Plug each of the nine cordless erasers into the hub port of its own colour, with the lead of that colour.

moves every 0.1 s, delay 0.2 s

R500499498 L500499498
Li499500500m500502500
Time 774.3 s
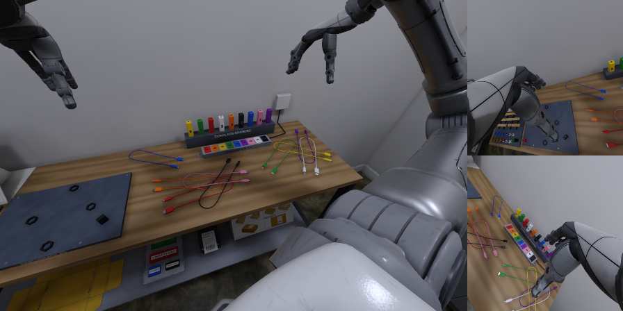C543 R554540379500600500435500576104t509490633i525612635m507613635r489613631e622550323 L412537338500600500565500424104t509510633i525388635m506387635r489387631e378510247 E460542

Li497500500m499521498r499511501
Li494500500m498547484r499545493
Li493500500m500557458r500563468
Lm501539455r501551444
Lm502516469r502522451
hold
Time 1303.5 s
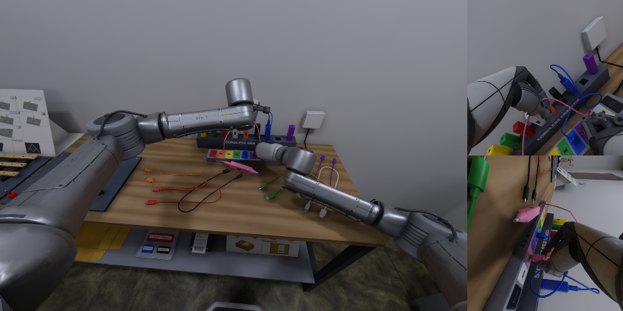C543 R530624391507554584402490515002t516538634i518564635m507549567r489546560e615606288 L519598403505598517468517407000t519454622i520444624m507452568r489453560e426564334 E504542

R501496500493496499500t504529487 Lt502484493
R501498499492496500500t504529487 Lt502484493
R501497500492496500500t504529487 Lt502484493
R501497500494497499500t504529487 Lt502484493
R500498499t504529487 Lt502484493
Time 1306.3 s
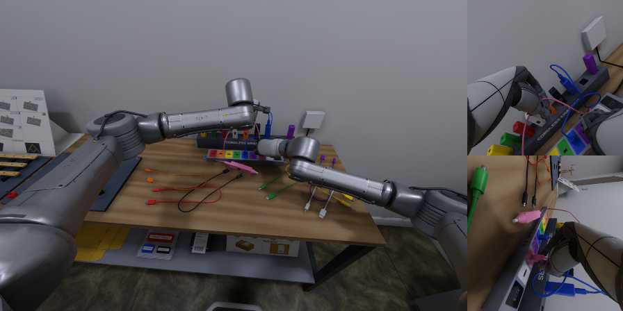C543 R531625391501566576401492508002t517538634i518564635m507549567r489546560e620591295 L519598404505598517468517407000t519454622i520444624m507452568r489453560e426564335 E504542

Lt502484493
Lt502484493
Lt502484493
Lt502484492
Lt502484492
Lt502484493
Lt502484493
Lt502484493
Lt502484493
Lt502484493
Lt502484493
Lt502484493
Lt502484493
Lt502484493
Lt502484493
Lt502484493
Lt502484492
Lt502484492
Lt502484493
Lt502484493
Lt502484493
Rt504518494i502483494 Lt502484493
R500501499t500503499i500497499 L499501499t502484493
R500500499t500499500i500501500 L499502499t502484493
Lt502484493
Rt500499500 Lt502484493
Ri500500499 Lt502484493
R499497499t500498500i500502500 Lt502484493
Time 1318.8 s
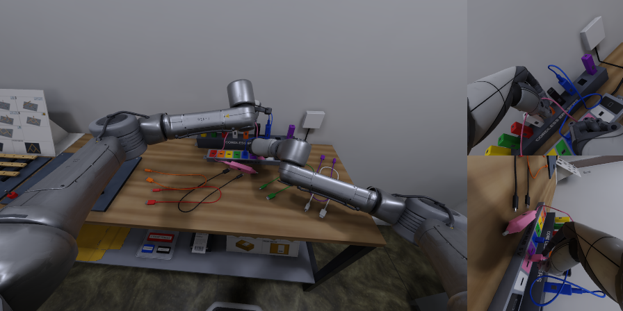C543 R527623389513566574403492524003t516538635i517568636m507547580r489543571e614599295 L520599403505598517468517407000t519454622i520444624m507452568r489453560e427565334 E504542

Rt501514495i502483495m500500497r500500497 Lt502484493
Rt502521492i504477492m500500496 Lt502484493
Rt502523491i504476491m500500496r500500497 Lt502484493
Rt502521492m500500497r500500497 Lt502484493
Rt502520492i504478491m500500497r500500497 Lt502484493
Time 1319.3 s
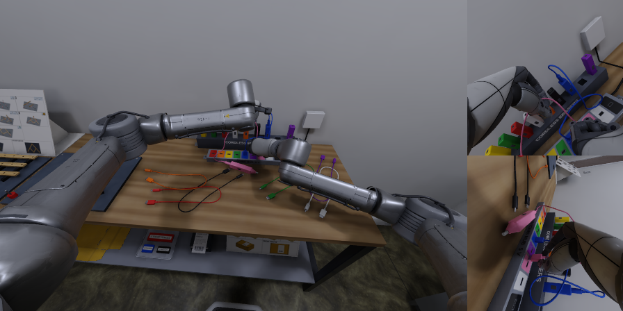C543 R527622389513566574403492524000t517541634i517564635m507547576r489544567e614599295 L520599403505598517468517407000t519454622i520444624m507452568r489453560e428565335 E504542

Rt502521492m500500497r500500497 Lt502484493
Rt502521491m500500497r500501497 Lt502484493
R500499499500500500500t502521491m500500497r500501497 Lt502484493
Rt502521491i504478491m500500497r500501497 Lt502484493
Rt502521492m500500497r500501498 Lt502484493
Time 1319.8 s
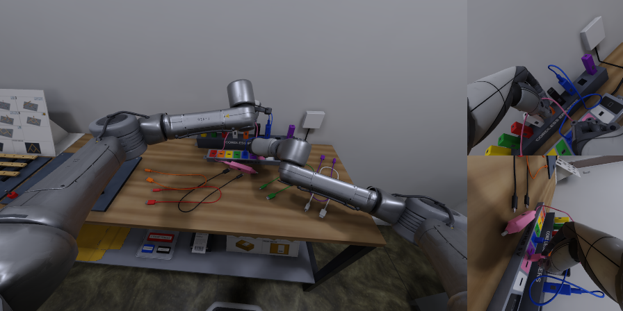C543 R527622389512566574403492524000t517541634i517564635m507547572r489544563e614599295 L520599403505598517468517407000t519454622i520444624m507452568r489453560e428565335 E504542

Rt502521492m500501497 Lt502484493
Rt502521492r500501499 Lt502484493
Rt501517494i503482493m500500501r500501501 Lt502484493
Rt500504497i501493497m500500502r500499505 Lt502484493
Rt499493500i500504500m500499507r500498509 Lt502484493
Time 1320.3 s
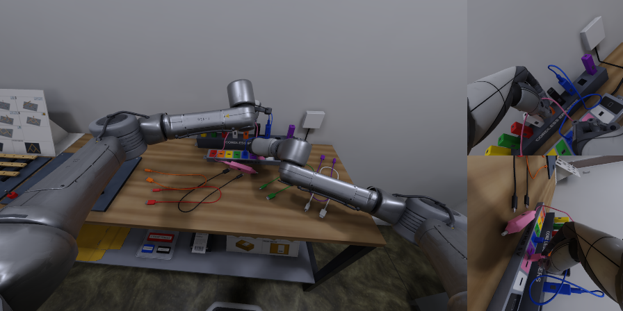C543 R527622389512566574403492524000t517541634i517563635m507548568r489546561e614599295 L520599403505598517468517407000t519454622i520444624m507452568r489453560e427565334 E504542

Rt498490500i499507500r500498508 Lt502484493
R499499499t498491501i499507501r500499505 Lt502484493
Rt499495501i499505501m500500502 Lt502484493
Rt500499500i500501500m500500502r500500501 Lt502484493
Rm500500502 Lt502484493
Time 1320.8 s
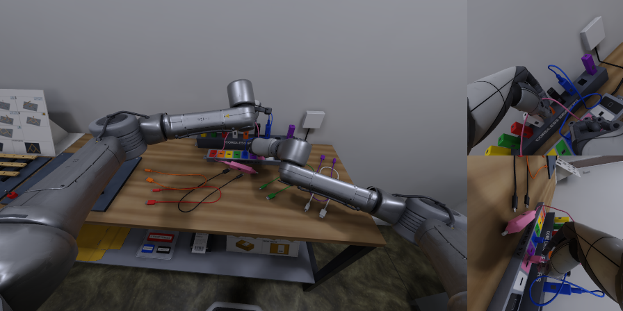C543 R527622389513566574403492524012t515530634i516571636m507547576r489543571e614599295 L520599403505598517468517407000t519454622i520444624m507452568r489453560e427565334 E504542

Rm499500502 Lt502484493
Rm499500502 Lt502484493
R498500499504501497500m500500502 Lt502484493
R496502498508502493500m500500502 Lt502484493
R494503496511503491500i500499500 Lt502484493
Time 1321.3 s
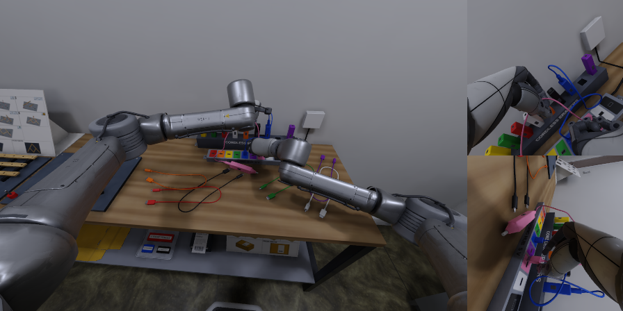C543 R527622389514565575403493524012t515531634i517571635m507547579r489544571e614600295 L520599403505598517468517407000t519454622i520444624m507452568r489453560e427565334 E504542

R494502496513503491500 Lt502484493
R496502497510502494500 Lt502484493
R498500498505501497500 Lt502484493
Lt502484493
Lt502484493
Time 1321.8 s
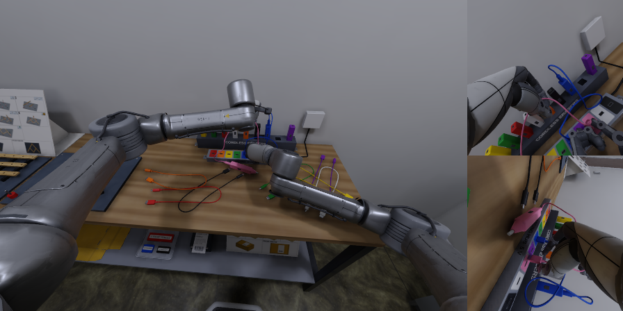C543 R525623388524550583404500527011t515531634i517570635m507547580r489544571e609608292 L520599403505598517468517407000t519454622i520444624m507452568r489453560e427565334 E504542

Lt502484493
Lt502484493
Lt502484493
Lt502484493
Lt502484493
Lt502484493
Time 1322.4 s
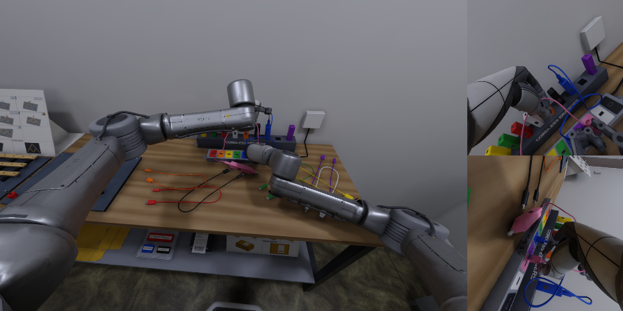C543 R525623388524550584404500527011t515531634i517570635m507547580r489544571e609608293 L520599403505598517468517407000t519454622i520444624m507452568r489453560e427565334 E504542

Lt502484493
Lt502484493
Lt502484493
Lt502484493
Lt502484493
Lt502484493
Lt502484493
Lt502484493
Lt502484493
Lt502484493
Lt502484493
Lt502484493
Lt502484493
Lt502484493
Lt502484493
Lt502484493
Lt502484493
Lt502484493
Lt502484493
Lt502484493
Lt502484493
Lt502484493
Lt502484493
Lt502484493
Lt502484493
Lt502484493
R500499500500503500500 Lt502484493
R501500500500507500500 Lt502484493
R501500500500506500500 Lt502484493
Lt502484493
Lt502484493
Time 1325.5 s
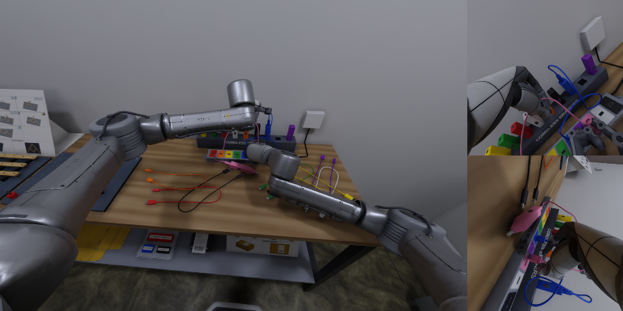C543 R526623389528550582406500533011t515531634i517570635m507547580r489544571e606610293 L520599403505598517468517407000t519454622i520444624m507452568r489453560e427565334 E504542

Lt502484493
Lt502484493
Lt502484493
Lt502484493
Lt502484493
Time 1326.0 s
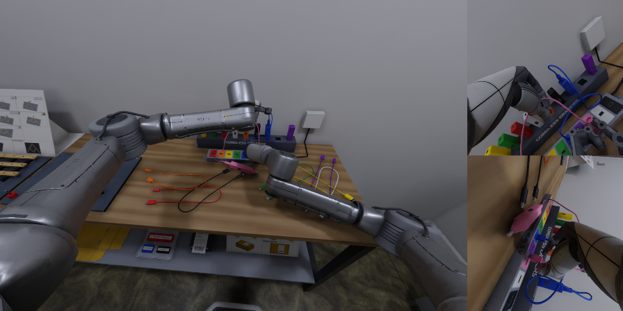C543 R526623389529550582406500534011t515531634i517570635m507547580r489544571e606610293 L520599403505598517468517407000t519454622i520444624m507452568r489453560e428565334 E504542

Rt501503500i500496500 Lt502484493
Rt501504500i500495500 Lt502484493
Ri500495500 Lt502484493
Rt500504500i500495500 Lt502484493
Rt500499500i501495500 Lt502484493
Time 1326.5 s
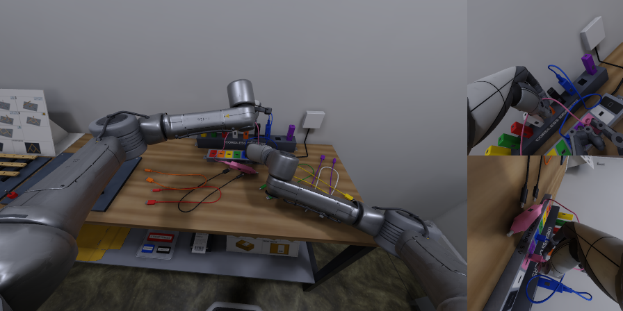C543 R526623389529550582406500534006t516534634i517566636m507547580r489544571e606610293 L520599403505598517468517407000t519454622i520444624m507452568r489453560e427565334 E504542

Rt500504499i501495498 Lt502484493
Rt501512497i502489496m500500497r500500497 Lt502484493
Rt502520493i503484493 Lt502484493
Rt502521493i503483493m500500496r500500497 Lt502484493
Rt502521493i503481493m500500497r500500497 Lt502484493
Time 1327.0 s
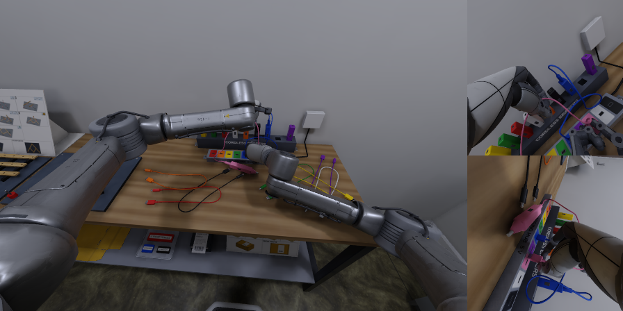C543 R526623389529550582406500534003t516535634i518562635m507547577r489544569e606610293 L520599403505598517468517407000t519454622i520444624m507452568r489453560e427565334 E504542

Rt502522492i503480492m500500497r500500497 Lt502484493
Rt502522492m500500497r500500497 Lt502484493
Rt502522492m500500497r500501497 Lt502484493
Rt502522492i501479491m500500497r500501497 Lt502484493
Rt503522492m500500497r500501497 Lt502484493
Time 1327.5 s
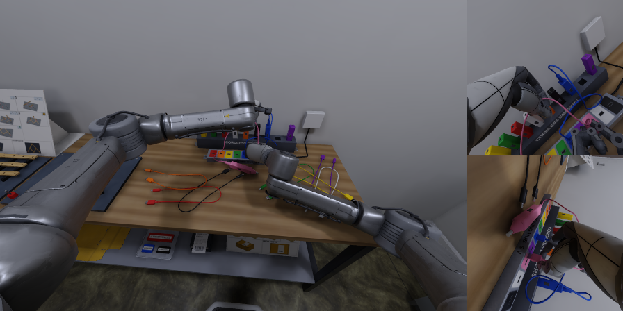C543 R526623389529550582406500534002t516536634i520562635m507547572r489544564e606610293 L520599403505598517468517407000t519454622i520444624m507452568r489453560e428565335 E504542

Rt503522492m500500497 Lt502484493
Rt503522492i504480492m500501497r500501498 Lt502484493
Rt503522492 Lt502484493
Rt503522492m500501499r500502499 Lt502484493
Lt502484493
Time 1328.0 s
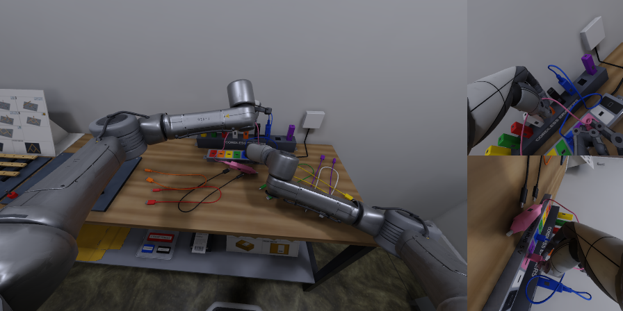C543 R526623389529550582406500534003t516536634i520562635m507548568r489546560e606610293 L520599403505598517468517407000t519454622i520444624m507452568r489453560e428565335 E504542

Lt502484493
R500500499 Lt502484493
R500498499 Lt502484493
R501497499500499499500 Lt502484493
R503498500499494499500t502521493i501479491 Lt502484493
R506498502498489499500t502521493 Lt502484493
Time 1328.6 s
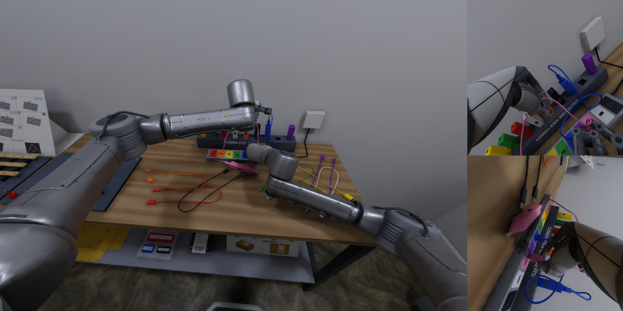C543 R526622389529550582406500533000t517538633i520560635m507548568r489547560e607609293 L520599403505598517468517407000t519454622i520444624m507452568r489453560e428565335 E504542

R508499502497486499500t502521493 Lt502484493
R508499502497486498500t502521492i498480491 Lt502484493
R509499502498486498500t502521492i498479491 Lt502484493
R508499502498487499500t502521492 Lt502484493
R505499501498492500500t502521492 Lt502484493
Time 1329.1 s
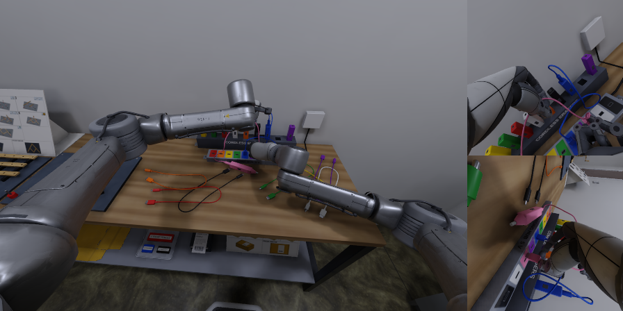C543 R529622390512552585401504512000t517538634i520560635m507548568r489547560e617597294 L520599403505598517468517407000t519454622i520444624m507452568r489453560e427565335 E504542

Rt502520493 Lt502484493
Rt501516494i503485493 Lt502484493
Rt501514495i502486495 Lt502484493
Rt501517494i503483493 Lt502484493
Rt502519493i504482492 Lt502484493
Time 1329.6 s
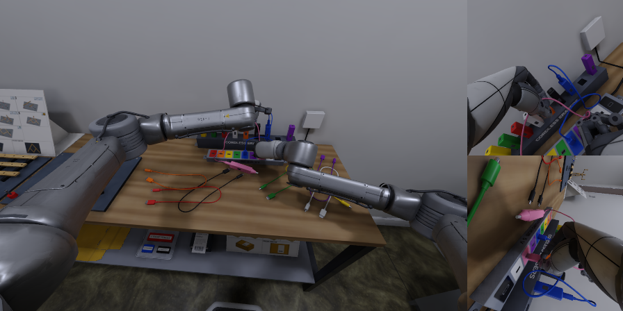C543 R530622390506553584400504505000t517541633i518557634m507548568r489547560e620592294 L520599403505598517468517407000t519454622i520444624m507452568r489453560e427565335 E504542

R500500500t502521492i504480491 Lt502484493
R501499501499500502500t502521492 Lt502484493
R502498502497501506500t502521492 Lt502484493
R502498502496502508500t502521492 Lt502484493
Rt502521492 Lt502484493
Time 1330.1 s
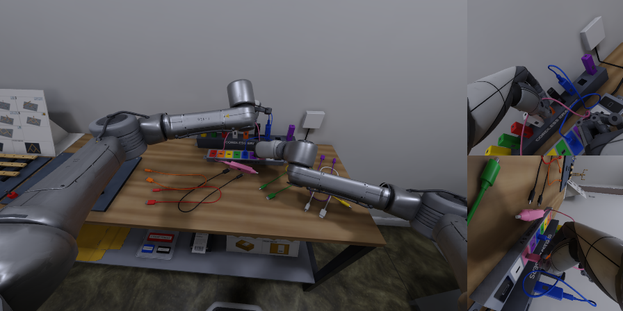C543 R530622391505555583400500505000t517541634i518557635m507548568r489547560e620592294 L520599403505598517468517407000t519454622i520444624m507452568r489453560e427565334 E504542

R499500500t502521492 Lt502484493
R499502500t502521492 Lt502484493
R499503499t502521492 Lt502484493
R499505499t502521492 Lt502484493
R499506499t502521492 Lt502484493
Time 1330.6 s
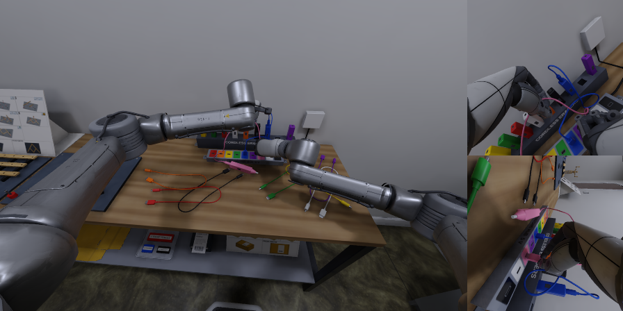C543 R530622392503557582400496506000t517541634i518557635m507548568r489547560e620593294 L520599403505598517468517407000t519454622i520444624m507452568r489453560e427565335 E504542

Rt502521492 Lt502484493
Rt502521492 Lt502484493
Rt502521492 Lt502484493
Rt502521492 Lt502484493
Rt502521492 Lt502484493
Rt502521492 Lt502484493
Rt502521492 Lt502484493
Rt502521492 Lt502484493
Rt502524490i504477489 Lt502484493
Rt503526489i505475488 Lt502484493
Rt503526489 Lt502484493
Rt503527488i505475487 Lt502484493
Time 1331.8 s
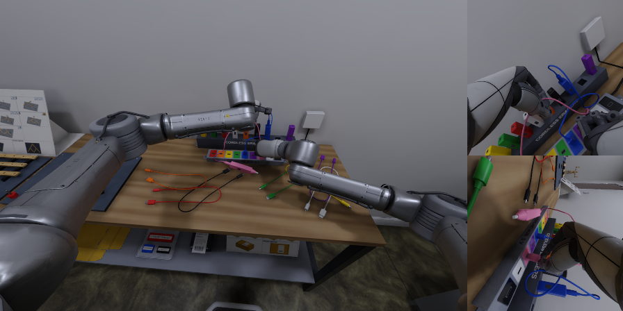C543 R530623392503557582400496506000t517541634i518557635m507548568r489547560e620593294 L520599404505598517468517407000t519454622i520444624m507452568r489453560e428565335 E504542

R500505498t503527488i505475487 Lt502484493
R500506498t503527488 Lt502484493
R500507499t503527488 Lt502484493
R500509500t503527488 Lt502484493
R500511500t503527488 Lt502484492
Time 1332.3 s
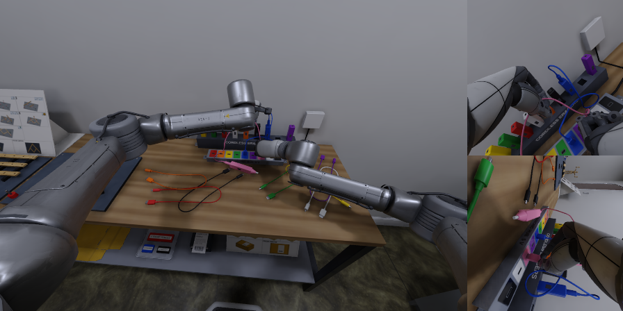C543 R530623392503557582400496506000t517541634i518556635m507548568r489547560e620594294 L520599404505598517468517407000t519454622i520444624m507452568r489453560e428565335 E504542

R500514500t503527488 Lt502484492
R501517499t503527488 Lt502484493
R501521500t503527488 Lt502484493
R501523500498500500500t503527488 Lt502484493
R502521501t503527488 Lt502484493
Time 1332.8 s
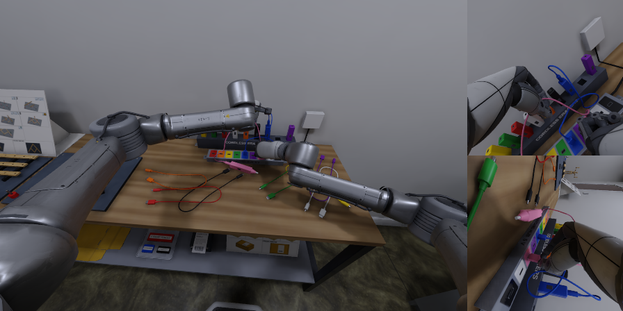C542 R530625392503555583400496506000t517541634i518556635m507548568r489547560e620596294 L520599404505598517468518407000t519454622i520444624m507452568r489453560e428565336 E504542

R501520501t503527488 Lt502484493
R501513501t503527488 Lt502484493
R501506501t503527488 Lt502484493
R500504501t503527488 Lt502484493
Rt503527488 Lt502484493
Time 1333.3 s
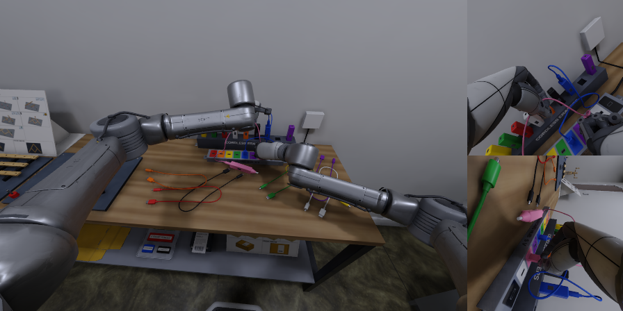C543 R530624392502557582400496506000t517541634i518556635m507548568r489547560e620595294 L520599404505598517468517407000t519454622i520444624m507452568r489453560e428565335 E504542

Rt503527488 Lt502484493
Rt503527488 Lt502484493
Rt503527488 Lt502484493
Rt503527488 Lt502484493
Rt503527488 Lt502484493
Rt503527488 Lt502484493
Rt503527488 Lt502484492
R500504500t502524490i504477489r500499501 L499500498t501487494i503514491r500501500
R500502500t501511495i502491495m500500503r500498504 L497500496t499501499i500499497m500500503r500502504
R500501500t499494500i499509500m500497507r500499505 L495499494t496520501i497480500m500503507r500503508
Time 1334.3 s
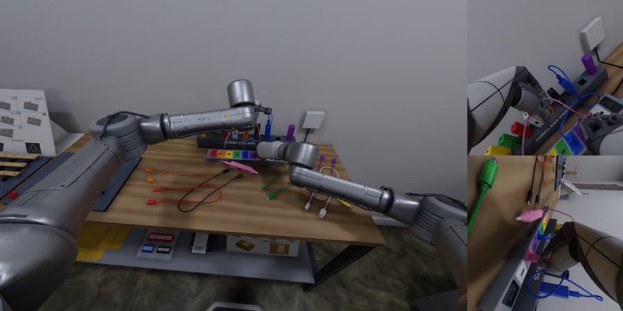C543 R530624391502557582400496506000t517541634i518556635m507548568r489547560e620594293 L520599404505598517468517407000t519454622i520444624m507452568r489453560e427565335 E504542

Rt498487501i498517501m500499510r500497508 L495499492t496527501i497473501m500501511r500500508
Rt498486501i498518501r500498507 L495499491t496523501r500501506
Rt498488501i498512501m500501505r500499505 L495499491i499490500r500501504
R499496496t499497500i499503500 L495499491
R499492491i500499500r500500501 L495499492
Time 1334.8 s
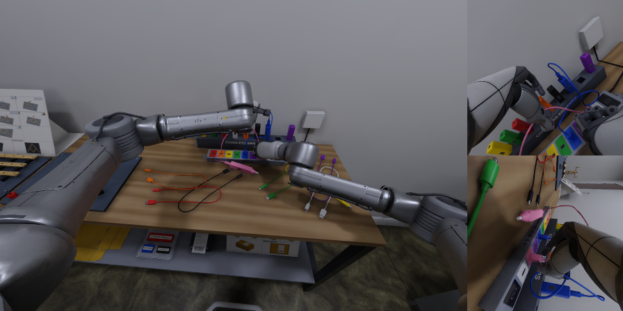C543 R530625391503557582400496506016t515528634i517574635m507547578r489543570e620594293 L518599400505598517468518407028t515480623i517418625m507453579r489456570e424565334 E504542

R499489486t500502500 L496499493
R499489484
R498489484
R498489484
R499489484
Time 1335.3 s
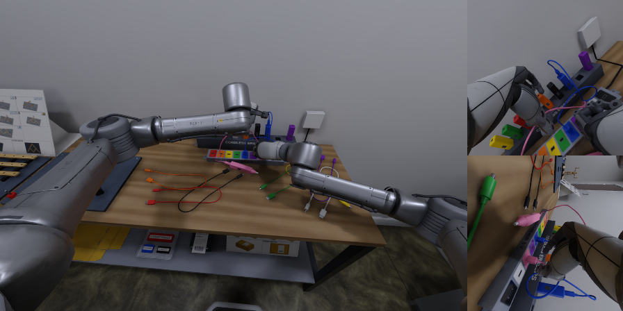C543 R530621386503557582400496506017t515527634i516574635m507547580r489543571e623593291 L516599397505598517468518407031t514482623i516417624m507453580r489457571e422566333 E504542

R499489484
R499491487
R499494493
hold
hold
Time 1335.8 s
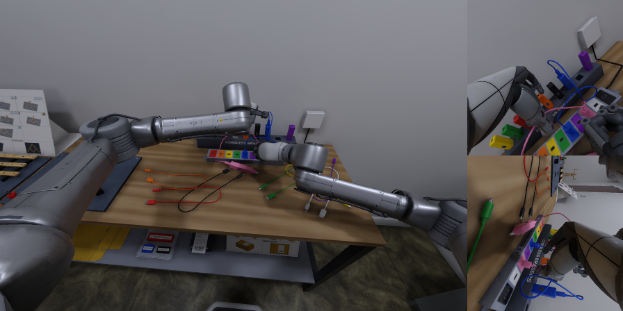C543 R530616379503557582400496506017t515527634i516574635m507547580r489543571e625592289 L517599397505598517468517407031t514482623i516417624m507453580r489457571e422566333 E504542

hold
hold
R504497496497502502500t500497500i500503500 Lt499503503i500497503
R509494494492504504500t499495500i500505500 Lt499506506i500493506
R513492492488506505500t499495500 Lt498509509i500491509
R514491491486507506500 Lt498508507i500490507
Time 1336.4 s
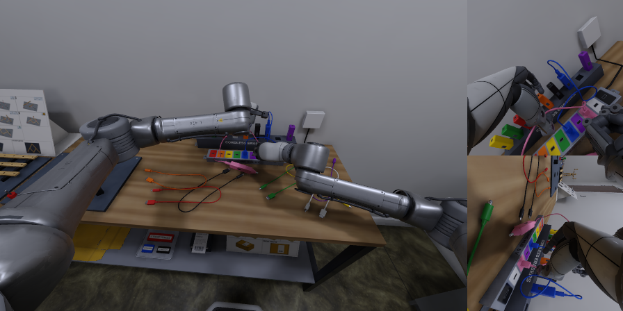C543 R532615378503561579401494509021t514525634i516577635m507547580r489543571e627590288 L517599397505598517468517407036t513485627i516413628m507453580r489457571e422566333 E504542

R515491491484507507500 Lt498507504i500493504
R515490492484508508500 L498499498499500500500
R514491492484508507500 L496500494496501501500t499503500
R513492492484508507500 L494501489493501503500
R513491493484508507500 L493501487491501503500
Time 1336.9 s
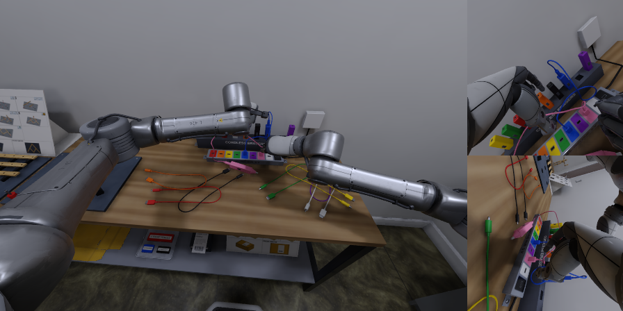C543 R539612373503580559404486525025t514522634i516579635m507547580r489543571e632579287 L516599397505599514467515407052t511495634i516402635m507453580r489457571e422565333 E504542

R513492493484508507500 L494501486491501503500t500501500
R513492494484507507500 L493501487491501503500
R513493494484507507500 L493502487491501504500
R512493494484508507500 L493502487490501504500
R513493494484508507500 L493501487490502504500
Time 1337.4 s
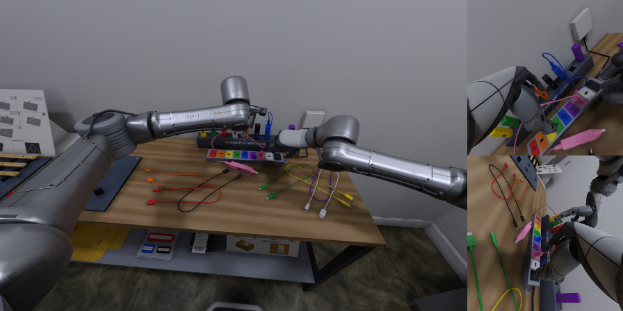C543 R546609370499593537410483540025t514522634i516579635m507547580r489543571e637569285 L513600390500600500465500406053t511497634i516402635m507453580r489457571e421562334 E504542

R513493494484508508500 L493501487491502503500
R513493493485508507500 L493501487491501503500e501492501
R513493493485508507500 L493502486491501503500
R514493493484508507500 L493501487491501503500
R514493494484507507500 L495501491494501502500
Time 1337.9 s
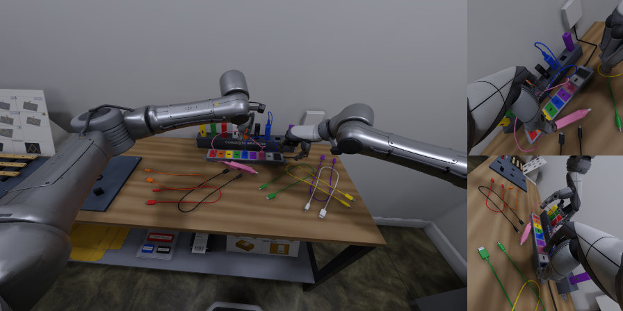C543 R553606365489599508420486558025t514522634i516579635m507547580r489543571e639562283 L509602383493598483463481409053t511497634i516402635m507453580r489457571e421559334 E504542

R515493493484507507500
R516493493484508507500
R516494491485508507500
R514494492487506506500
R512494493489505505500
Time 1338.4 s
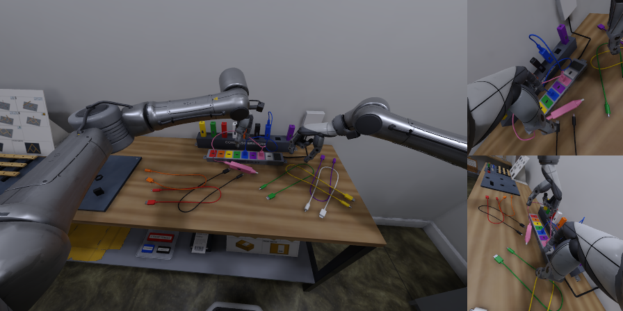C543 R560604361477596485429493570025t514522634i516579635m507547580r489543571e642558280 L508602380491597477463476410053t511497634i516402635m507453580r489457571e421558334 E504542

R508496495492504503500
R505496496495503502500
R503497497497501501500 L499499499
hold
hold
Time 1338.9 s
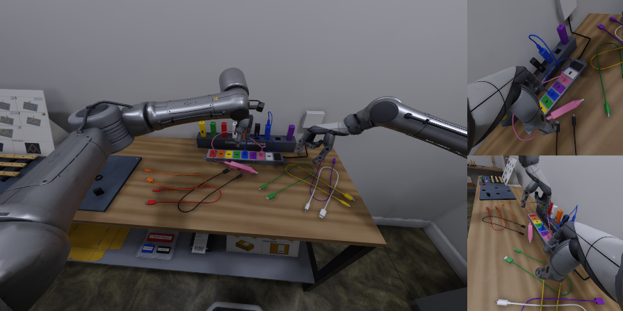C543 R565601358468591473435500576025t514522634i516579635m507547580r489543571e643557277 L508602380491597477463476410053t511497634i516402635m507453580r489457571e421558334 E504542

hold
Rt501503500i500499500 L489496492501500500500t501496500i500504500
Rt501509499i501493499m500500499r500500499 L477493483502501499500t501493497i500508496
Rt500502500i500499500m499500500r500500501 L463491476504502498500t502490494i500510493
R496499499500501500500i499500500r500500501 L455491474504502498500t502490491i500510490
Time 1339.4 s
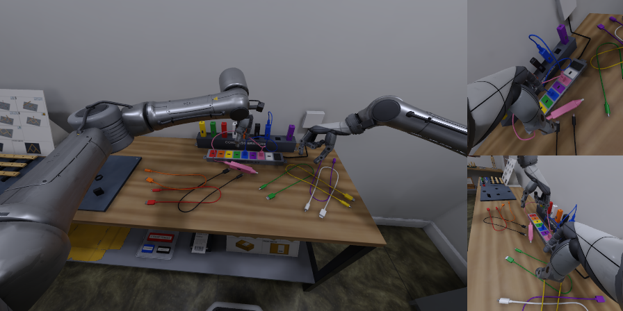C543 R565602358468591472435500576023t514524634i516579635m507547580r489543571e642557277 L506601378491597478463477410050t511495634i516404635m507453580r489457571e415558333 E504542

R486502502500504499500m500500501e495499509 L449491475504503498500t502490491i500509492
R474506505500508497500 L448492477504503498500t502491495i501509496
R462509509501513496500 L446494480504503498500t501492498i501509499e445497468
R455510510501517495500r500500499 L446495482504502498500i501505500e448494465
R455510509501518495500 L445496484504502498500t501496500i501505500e450493461
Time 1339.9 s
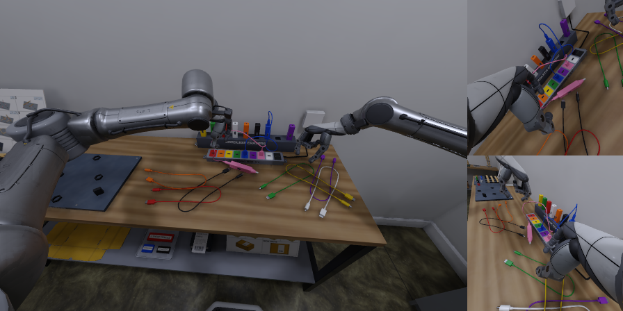C543 R558603360468591475441502580021t514525634i516577635m507547580r489543572e641556282 L483597367494599487458486410025t515478623i517421624m507453580r489457571e388557320 E504542

R459511508502519495500 L445498485504503498500t500497500
R463510508502519495500 L445498488504503498500t501496500
R466510507502519495500 L446499489503502498500t500499499i501505499r500500499
R470509507502519495500 L445499491503501499500t500499500i499501500r499500500
R472510507501520495500 L447500492503501499500t500498500i499499500r499500500
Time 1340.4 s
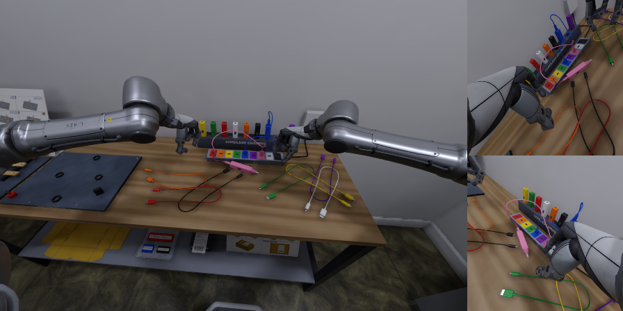C543 R537609366471595487472505596021t514525634i516577635m507547580r489543571e631564295 L453596360498600496453495412015t516472622i518429624m507453580r489457571e364553297 E504542

R474510507501519495500 L454500494502501499500r500500501
R476510507501519494500 L463500496501501499500i500499500r501500500
R479510506501519494500 L474500497501501500500
R480510506501519494500 L482500498
R482510506501519495500 L491499498
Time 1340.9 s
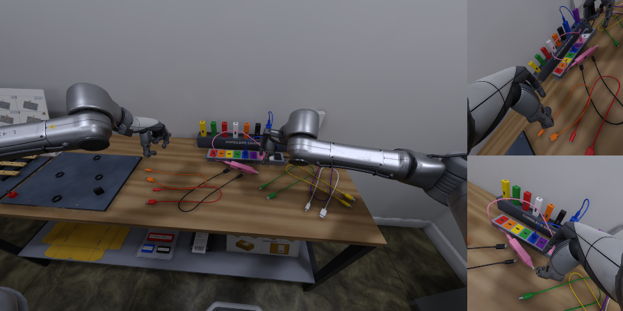C543 R525614370476597496503505600021t514525634i516577635m507547580r489543571e615572308 L433596358500600499452499412013t516470622i518428624m507453580r489457571e353544276 E504542

R483511506501518495500 L497499499500500500500
R486510505501516495500
R490508504501513496500
R494506502501509497500
R496504501501506498500
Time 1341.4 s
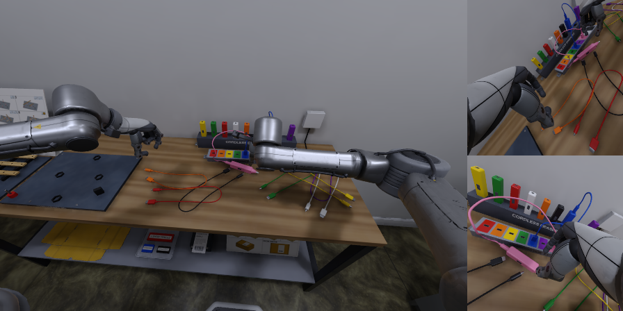C543 R516620374485599504536502593021t514525634i516577635m507547580r489543571e599578316 L429596358499600500451500413013t516470622i518428624m507453580r490457571e353543274 E504542

R498502500501504499500
hold
hold
hold
hold
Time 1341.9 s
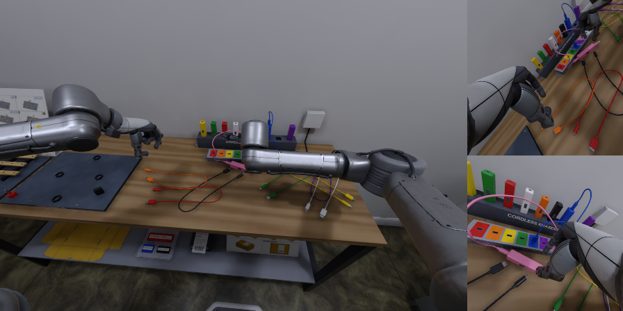C543 R515621375487599506542500591021t514525634i516577635m507547580r489543571e595579317 L429596358499600500451500413013t516470622i518428624m507453580r490457571e353543274 E504542

hold
R503499499 L503499498
Le501498503
hold
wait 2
R501507499499499500500
